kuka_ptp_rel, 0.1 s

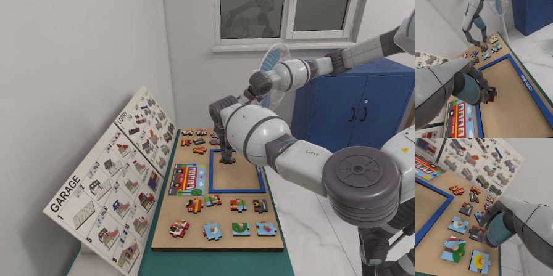R joints 47 59 -47 102 38 -55 42, 706 -369 872, 3 0 -100, 100 0 3, 18, tips 22 39 153, 34 77 155, 9 78 154. L joints 74 22 -73 82 75 -62 -23, 710 -82 893, -4 10 -99, -25 96 11, 0, tips 22 -48 153, 34 -70 155, 9 -66 154. Torso joints 538. Base. Camera 648 749 1451, 14 -86 -50, -99 -15 -3

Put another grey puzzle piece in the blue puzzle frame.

R: GRIP(17.9)
L: PTP_REL {A1 0.67, A2 -3.23, A3 -0.60, A4 -2.76, A5 3.72, A6 -4.21, A7 -10.16}
